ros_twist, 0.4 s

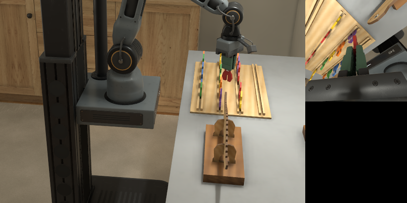R 432 -33 201, 1 1 -100, -60 -80 -1, 6. Base. Camera 299 -1675 888, -7 89 -46, 100 9 2

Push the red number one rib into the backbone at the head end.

twist: {linear: {x: -0.051, y: -0.147, z: 0.009}, angular: {x: 0.00, y: -0.01, z: 0.72}}
gripper: {position: 0.000}
cmd_vel: {linear: {x: 0.000, y: 0.000}, angular: {z: 0.000}}
